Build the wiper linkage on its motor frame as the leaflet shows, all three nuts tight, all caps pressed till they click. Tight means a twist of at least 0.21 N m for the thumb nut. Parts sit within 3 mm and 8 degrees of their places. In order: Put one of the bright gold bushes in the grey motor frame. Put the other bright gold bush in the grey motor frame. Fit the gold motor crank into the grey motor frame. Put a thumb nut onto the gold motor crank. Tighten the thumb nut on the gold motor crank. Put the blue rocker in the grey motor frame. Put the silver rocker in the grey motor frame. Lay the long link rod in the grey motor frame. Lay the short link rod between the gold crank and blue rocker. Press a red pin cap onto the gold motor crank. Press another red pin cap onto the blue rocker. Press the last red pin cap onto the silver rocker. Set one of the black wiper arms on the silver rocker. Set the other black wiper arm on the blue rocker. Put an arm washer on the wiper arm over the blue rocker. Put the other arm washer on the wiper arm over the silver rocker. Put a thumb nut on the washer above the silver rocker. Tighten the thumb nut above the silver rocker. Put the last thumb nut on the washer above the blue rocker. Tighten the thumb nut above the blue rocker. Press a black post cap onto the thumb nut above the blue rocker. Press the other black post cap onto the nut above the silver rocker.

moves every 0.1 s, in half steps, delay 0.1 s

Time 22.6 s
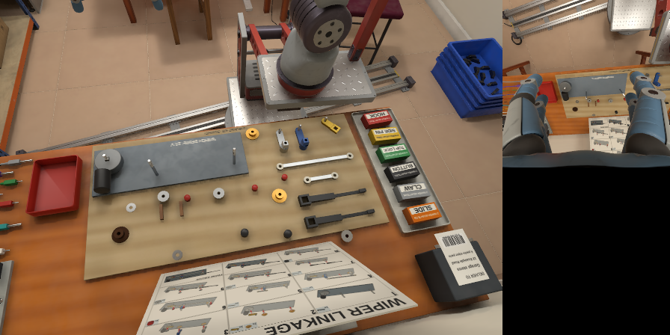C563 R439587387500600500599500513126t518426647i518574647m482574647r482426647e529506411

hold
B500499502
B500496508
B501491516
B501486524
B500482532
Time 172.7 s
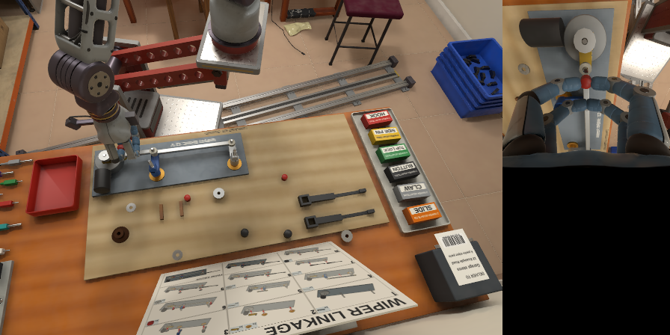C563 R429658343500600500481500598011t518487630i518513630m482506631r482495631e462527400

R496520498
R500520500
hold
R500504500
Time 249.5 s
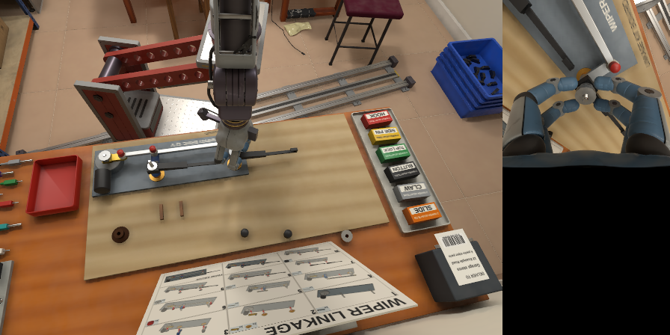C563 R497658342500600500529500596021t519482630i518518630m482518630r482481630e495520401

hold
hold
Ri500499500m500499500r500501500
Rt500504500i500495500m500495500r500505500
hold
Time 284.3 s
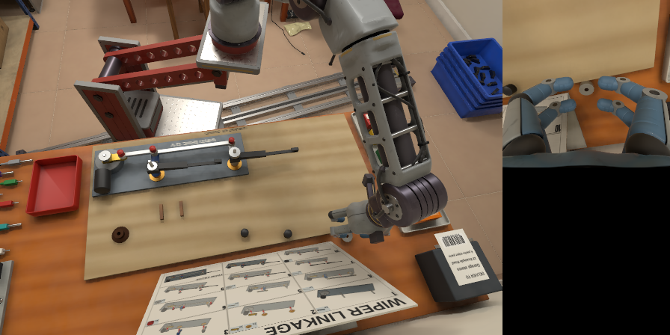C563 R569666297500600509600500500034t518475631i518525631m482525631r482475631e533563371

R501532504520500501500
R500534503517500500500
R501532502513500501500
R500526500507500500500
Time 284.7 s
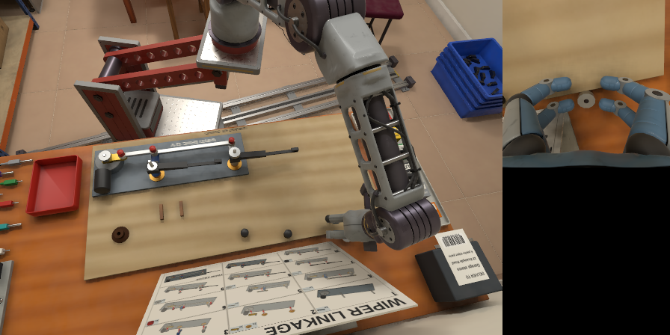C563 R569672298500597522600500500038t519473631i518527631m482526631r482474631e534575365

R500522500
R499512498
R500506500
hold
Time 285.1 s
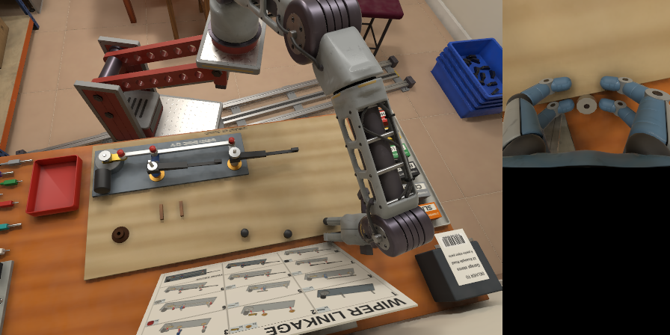C563 R569676298500597524600500500037t519473631i518526630m482526630r482474630e534580364

hold
Rt500506500i500497500m500497500r500503500
Rt500507500i500495500m500495500r500505500
hold
Ri500495500m500495500r500505500
Ri500496500m500496500r500505500
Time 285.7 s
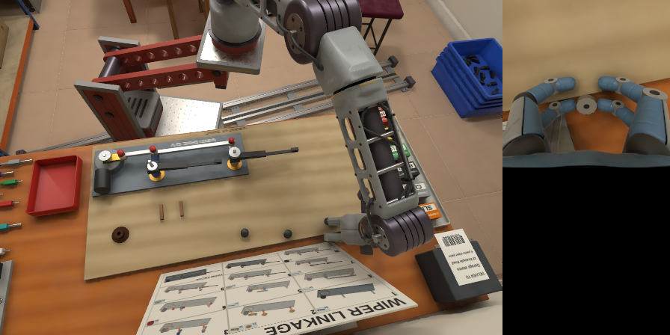C563 R569676298500597524600500500027t519480631i518523630m482523630r482477630e534580364

Rt500501500i500496500m500496500
Rt500502500i500496500m500501500r500499500
Rt500503500i500496500m500501500r500499500
Rt500503500i500496500
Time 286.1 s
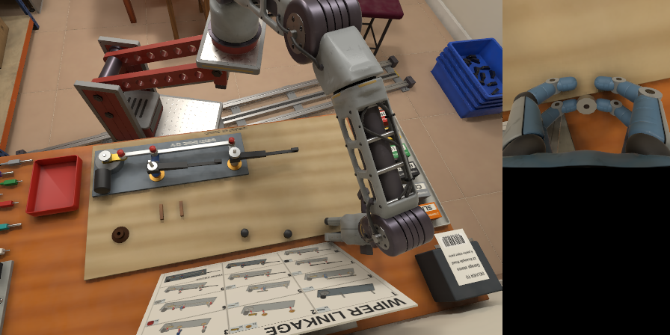C563 R569676298500597524600500500021t519481631i518518630m482521630r482480630e534580364

Rt500503500i500496500
Rt500503500i500496500
Rt500503500i500496500
Rt500503500i500496500
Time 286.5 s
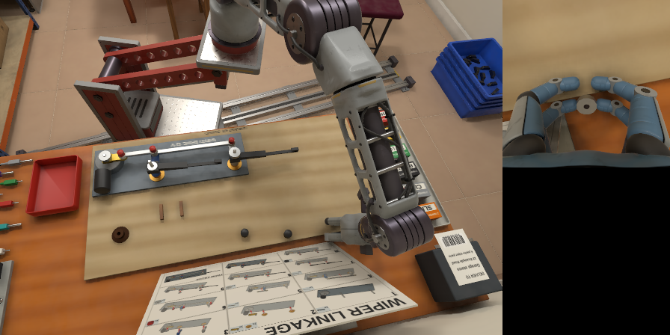C563 R569676298500597524600500500013t519485630i518514630m482521630r482479630e534580364

Ri500496500
Rt500502500i500496500
Rt500502500i500496500
Rt500502500i500496500
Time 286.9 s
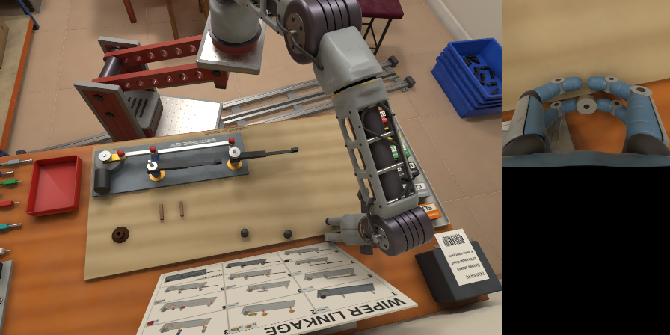C563 R569676298500597524600500500006t519488630i518509630m482521630r482479630e534580364

Rt500502500i500496500
Rt500503500
hold
Rt500503500
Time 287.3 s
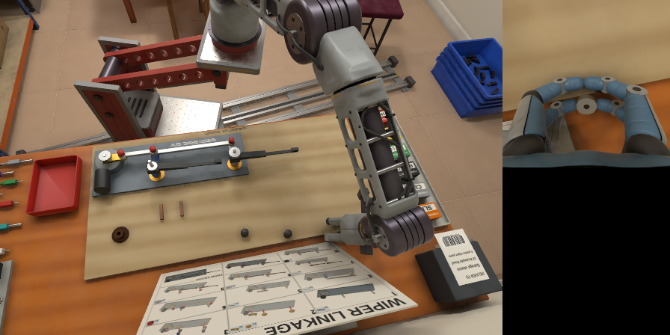C563 R569676298500597524600500500000t519491630i518505630m482521630r482479630e534580364

Rt500503500i500499500
hold
Rt500503500
Rt500503500
hold
Rt500499499i500497499m500498500r500502500
Rt500501497i500494496m500495498r500505498
Rt500503496i500491494m500491496r500509496
hold
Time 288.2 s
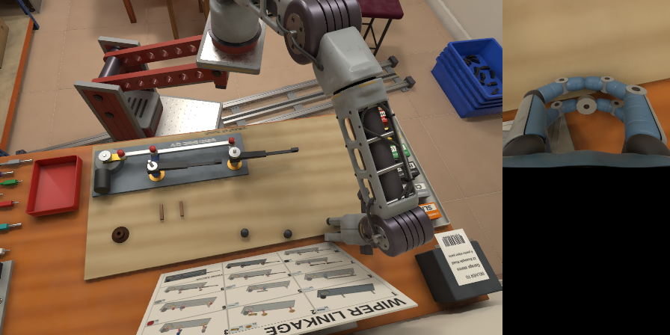C563 R569676298500597524600500500000t519492630i518504630m482521630r482480630e534580364

Rm500493497
R500498500t500504498
R500494500
R500490500
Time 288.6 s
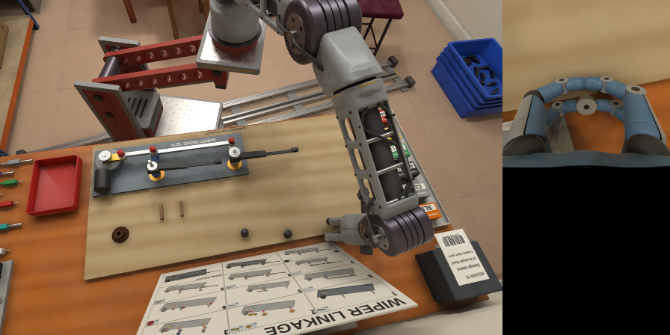C563 R569676299500597524600500500000t519492630i518504630m482520629r482481629e534580364

R500488500
R500486500
R500484500497500500500t500500499i500498499m500499500r500501500
R500484503494500499500i500499499
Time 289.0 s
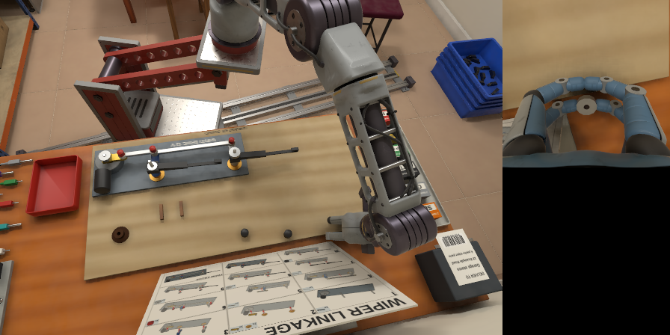C563 R569673299500597524600500500000t519492630i518504630m482520629r482481629e534579364

R500486503494500499500
hold
Rt500501500r500502499
hold
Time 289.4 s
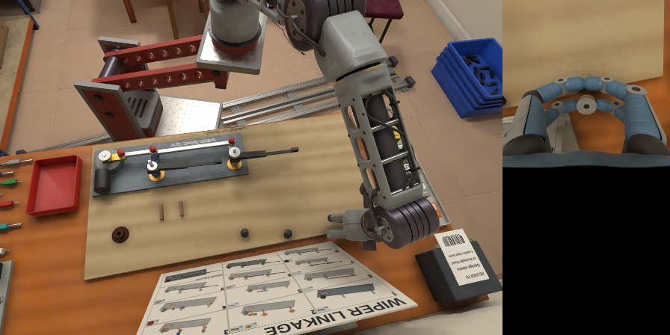C563 R569671299500598521600500500000t519491630i518504630m482521630r482480630e534574366

hold
R497500509496500501500
R491502519493500500500
R486502529488500501500i500498499
R483504531488500501500
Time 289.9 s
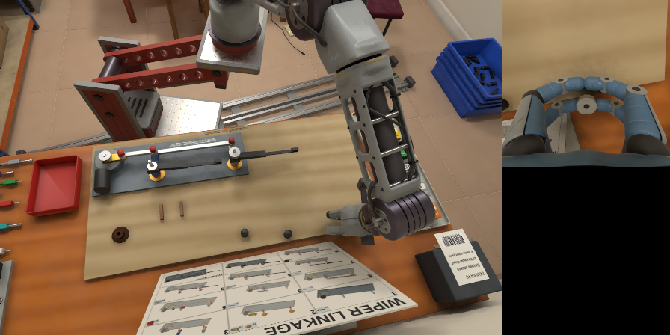C563 R568672301500598518600500500000t519491630i518504630m482521630r482480630e533570367

R484504533488500501500
R485508530490500500500
R490510524493500500500t500502499i500497499
R493512517
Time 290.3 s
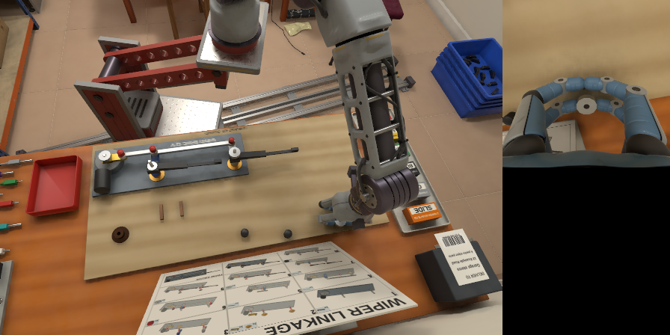C563 R565673308500599510600500500000t519491630i518504630m482521630r482480630e532559372

R497510509
hold
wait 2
Rt500499500i500500499
Rt500493501i500509501m500501500r500499500
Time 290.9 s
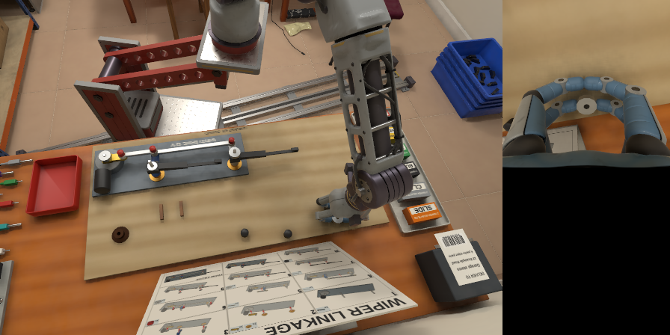C563 R564674309500600509600500500000t519491630i518504630m482521630r482480630e532557373

Rt500486501i500519501m500504500r500496500
Rt500485502i500520501m500505501r500495501
Rt500489501m500505501r500495501
Rt500495500m500503501
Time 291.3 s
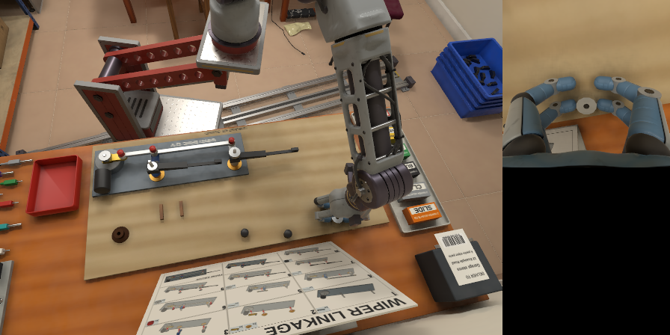C563 R564674309500600509600500500028t519477632i518521631m482524630r482476630e532557373

hold
Rt500500499
Rm500502501
Rr500498501
R499502496497500500500
R500500490492500499500
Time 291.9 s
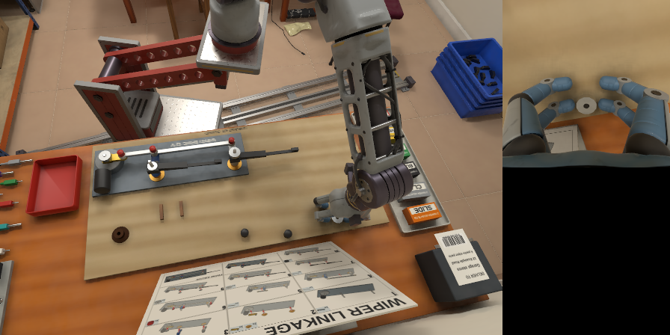C563 R564674309500600509600500500035t519474631i518525631m482525630r482475631e532557373

R500500486488500501500
R501502484488500501500r500499500
R501502487490500500500m500499500r500501500
hold
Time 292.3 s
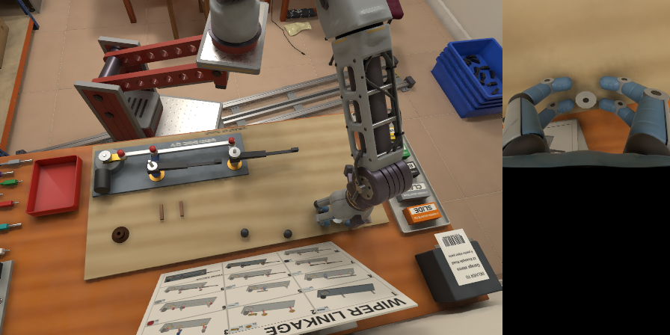C563 R564674306500600502600500500035t519474631i518525631m482527631r482473631e532556374

hold
hold
R500500497t500503500i500496500m500496500r500504500
R499502496t500505500i500495500m500495500r500505500
R498502494
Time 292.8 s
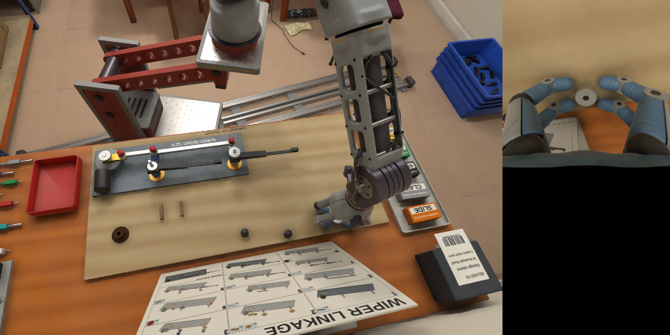C563 R564674305500600500600500500032t519476631i518524631m482524631r482476631e532556374

R499500496t500500499i500498499m500498499r500502499
Rt500501499i500496498m500495498r500505498
Rt500503498i500492496m500492496r500508496
Rt500505498m500492496r500508496
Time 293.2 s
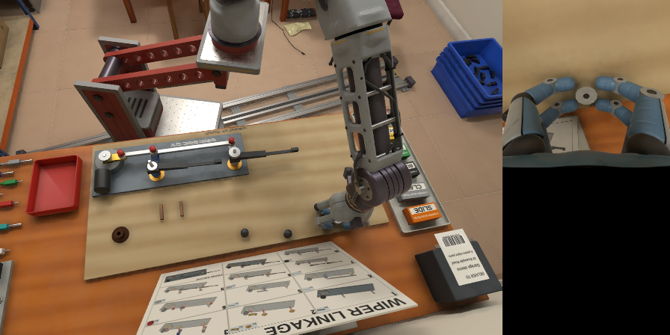C563 R564675304500600500600500500025t519478630i518519630m482519630r482481630e532556374

Rt500500501i500502501m500502501r500498501
Rt500499502i500502503m500502503r500498503
Rt500502502i500499503m500499503r500501503
Rt500505500
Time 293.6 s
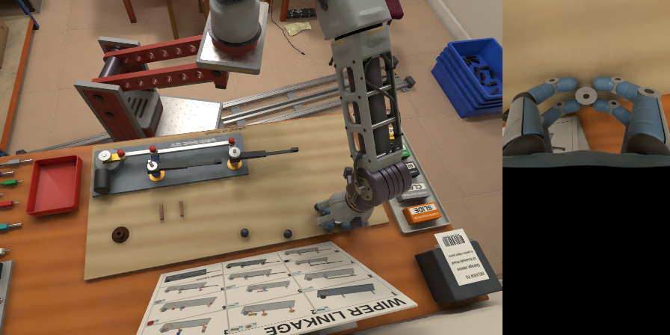C563 R564675304500600500600500500021t519480630i518517630m482517630r482483630e532556374

Rt500506500i500495500m500495500r500505500
Rt500505500i500495500m500495500r500505500
Rt500504500i500495500m500495500r500505500
Rt500503500i500495500m500495500r500505500
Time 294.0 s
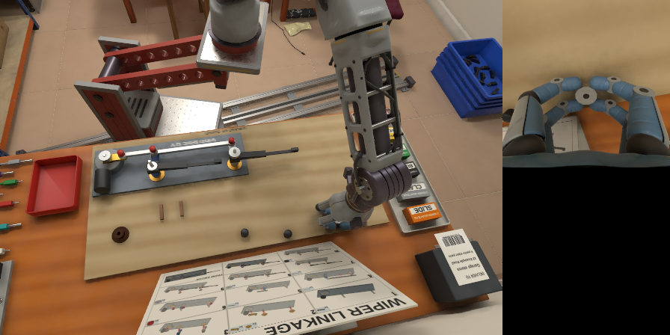C563 R564675304500600500600500500010t519487631i518512631m482512630r482488630e532556374

Rt500499500i500499500m500498500r500505500
Rt500500499i500498499m500498499r500501499
Rt500502498i500495497m500496497r500504497
R500498500i500496498m500497498r500502498
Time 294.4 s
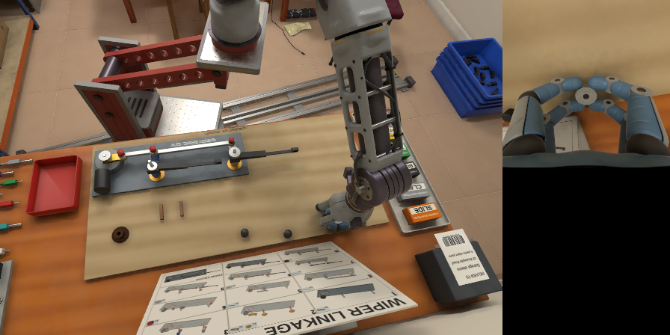C563 R564675304500600500600500500008t519487630i518511631m482510631r482491631e532556374

R500490500t500502499i500497498
R496478501
R476466504500494500500
R449458511500488500500
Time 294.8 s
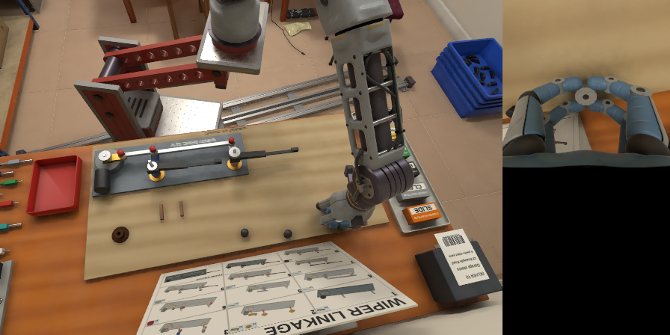C563 R563672305500600500600500500006t519488630i518510630m482509630r482491630e531555375

R417462517500482500500
R392472524500476500500
R380478528500474500500
R380478528501474502500t500502499i500497498r500503498
